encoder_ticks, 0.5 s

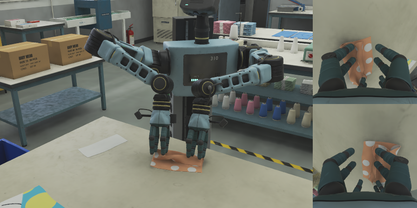R joints -40 127 35 122 -98 60 82, 489 -272 55, 39 -13 -91, -86 30 -41, 45, tips 19 -30 131, 19 31 131, -19 31 131, -19 -30 131. L joints 95 -5 -97 73 76 -69 -126, 520 -152 45, 38 -20 -90, 80 -42 43, 46, tips 18 31 131, 19 -31 131, -19 -31 131, -19 31 131. Torso joints 562. Camera 1412 -423 593, -92 14 -37, 16 99 -2
1590,3493,2444,3437,936,2736,2984,45,19,-30,131,19,31,131,-19,31,131,-19,-30,131,3127,1988,948,2874,2912,1266,619,46,18,31,131,19,-31,131,-19,-31,131,-19,31,131,562

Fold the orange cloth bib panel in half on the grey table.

1585,3494,2442,3425,935,2730,2975,45,19,-31,132,19,31,131,-19,31,131,-19,-31,130,3127,1988,948,2875,2912,1266,619,45,18,31,131,19,-32,131,-19,-30,131,-19,31,131,562
